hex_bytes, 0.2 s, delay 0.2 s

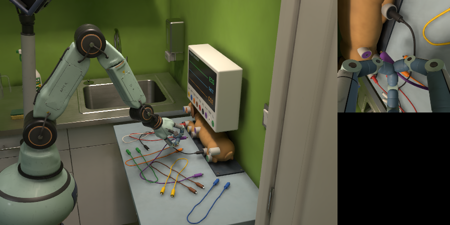R 39 804 1433, 60 69 39, -75 66 -1, 1, tips 0 -7 130, 9 3 133, -9 3 133. Camera 887, 0 43 90, 100 1 0

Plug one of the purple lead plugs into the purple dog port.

74A7DF8E883C7D084AFFF800800800800800800800800800
